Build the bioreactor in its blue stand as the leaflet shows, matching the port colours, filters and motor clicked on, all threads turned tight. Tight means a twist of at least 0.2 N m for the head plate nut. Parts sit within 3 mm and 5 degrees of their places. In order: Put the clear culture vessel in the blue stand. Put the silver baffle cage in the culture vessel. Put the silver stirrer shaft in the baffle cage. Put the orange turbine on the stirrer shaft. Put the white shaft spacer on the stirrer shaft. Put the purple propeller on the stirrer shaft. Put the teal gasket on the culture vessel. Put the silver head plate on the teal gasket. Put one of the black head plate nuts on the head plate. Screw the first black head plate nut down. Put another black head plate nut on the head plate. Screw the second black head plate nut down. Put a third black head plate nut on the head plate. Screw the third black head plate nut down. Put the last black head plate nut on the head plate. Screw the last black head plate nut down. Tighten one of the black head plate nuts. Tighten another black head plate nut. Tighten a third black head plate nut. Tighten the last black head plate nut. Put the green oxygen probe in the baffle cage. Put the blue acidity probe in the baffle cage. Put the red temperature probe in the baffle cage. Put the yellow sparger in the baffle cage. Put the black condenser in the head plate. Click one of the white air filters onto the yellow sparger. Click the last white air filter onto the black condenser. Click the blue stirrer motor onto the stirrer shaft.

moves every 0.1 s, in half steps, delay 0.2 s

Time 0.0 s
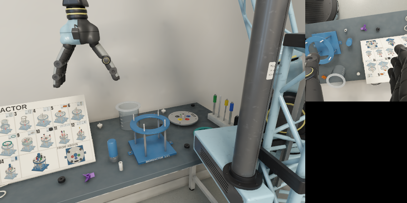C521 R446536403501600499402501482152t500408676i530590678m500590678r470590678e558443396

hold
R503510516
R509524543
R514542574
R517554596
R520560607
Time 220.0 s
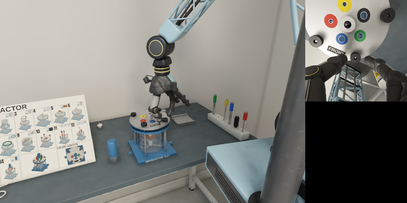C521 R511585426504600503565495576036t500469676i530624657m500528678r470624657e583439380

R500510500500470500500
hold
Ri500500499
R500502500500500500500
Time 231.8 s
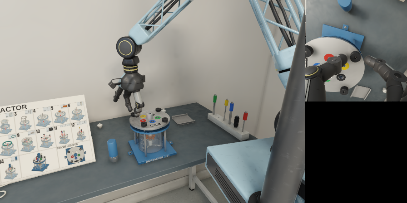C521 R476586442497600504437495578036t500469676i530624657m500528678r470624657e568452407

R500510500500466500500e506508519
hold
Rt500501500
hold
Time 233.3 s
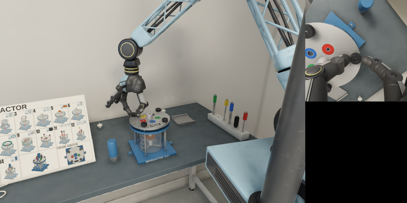C521 R476588442496600502414496551022t500475676i530624657m500520678r470624657e572454414

R500500500500516500500t500507498i500493506m500489496r500496503
R500500500500550500500t500508498m500488496r500497503
R500500500500580500500i500496503m500486495r500497502
R500498500500592500500t500509498i500496503m500485495r500495504
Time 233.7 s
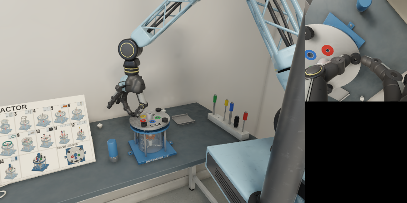C521 R476588442496600502418496558019t500477675i530619662m500519677r470621661e571454414

R499498497500592500500t500510497m500484494r500496503
R497500497502566501500t500511497i500497502m500484494r500495504
R498500499502530501500t500511496m500483493
Rt500512496i500498501m500481493r500497502
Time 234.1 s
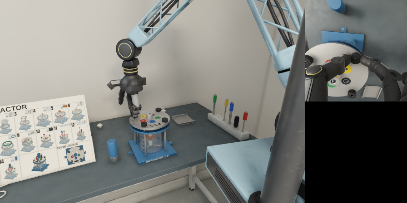C521 R476588442499600504467496594018t500477675i530615665m500518677r470617664e566452407

hold
Rt500511496i500499501m500483493
Rt500505499m500493498
Rt500499500i500501500m500501500r500501499
hold
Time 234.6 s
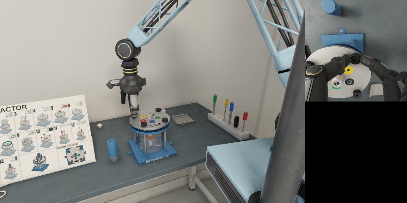C521 R476588442499600504473496596018t500477675i530613666m500518678r470613666e565452405

R500500500t500499500m500501500
Rt500499500
Rt500498500m500502500
Rt500494500i500502498m500507500r500503498
Rt500493500i500506495m500507500r500507495
Rt500492500i500509493r500508494
Rt500493500i500508493m500502500r500507494
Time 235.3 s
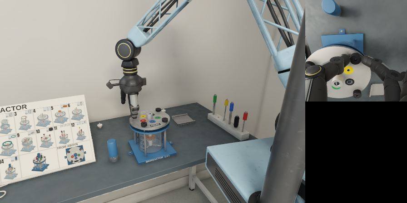C521 R476588442499600504473496596025t500474675i530614666m500522678r470614665e565452405

Ri500506495r500505496
hold
Rt500498501
Rt500499501i500504496
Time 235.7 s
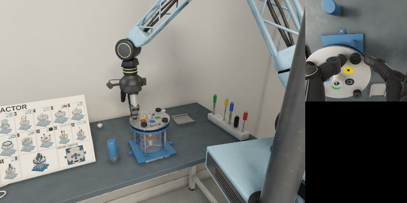C521 R476588442499600504473496596037t500467675i530621660m500527678r470623659e565452405

Rt500500501i500503497
R500500500500498500500t500499501m500501500
R500494500500480500500
R502486501500454500500t500503500i500504496
R502484501500430500500r500500499e527502521
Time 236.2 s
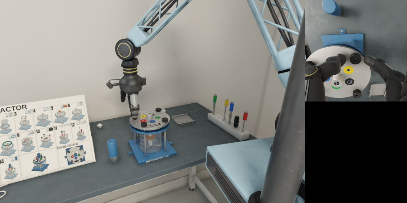C521 R476587442499600504472496596038t500466676i530622660m500528678r470624657e565452405

R502492501500416500500e530506531
R499506502500420500500r500501499
R500516500500432500500i500503497r500505496
R500514500500456500500r500505496
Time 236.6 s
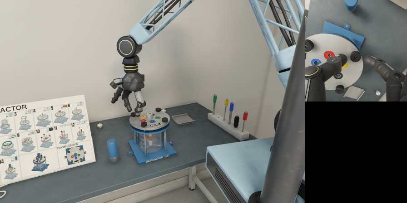C521 R476585442497600503429496570037t500468676i530622659m500528678r470621660e570452409

R500508500r500503497
Ri500503497
hold
R500500500499500502500t500501500m500499500
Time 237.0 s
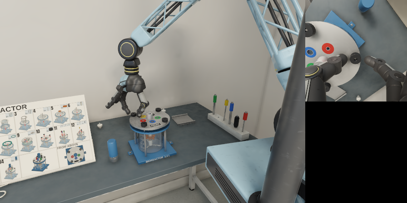C521 R476587442496600502413495549036t500469676i530621660m500528678r470624658e571454413

Rt500504500m500496500
Rt500505500m500495500
Rt500505500m500495500
Rt500505500m500495500
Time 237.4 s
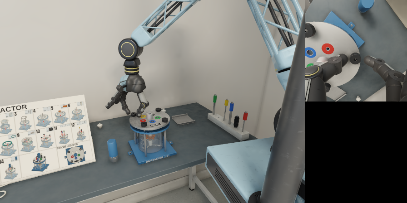C521 R476587442495600502413495549033t500471676i530621661m500526678r470622659e572454413

Rt500505500m500495500
Rt500505500m500495500
Rt500499500m500495500
Rt500503499m500496499
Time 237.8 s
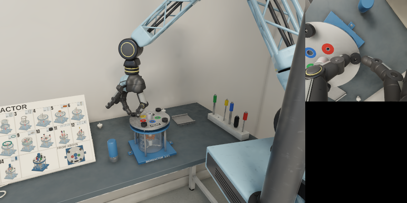C521 R476587442495600502413495549022t500475676i530621661m500521678r470622659e572454413

Rt500517493i500501499m500475488r500500499
Rt500531485i500498502m500457474r500497503
Rt500537480i500494504m500449465r500493505
Ri500493505m500450466r500493506
R500498500500526500500i500493505r500492506
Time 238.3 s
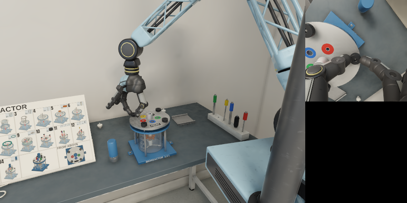C521 R476588442495600502413495549017t500478675i530618663m500518677r470619662e572454413

R500498500500564500500i500492505r500492505
R500498500500588500500t500535482i500492505r500493505
R500498500500594500500i500492505r500495503
R500498500500588500500i500492505m500449466r500494503
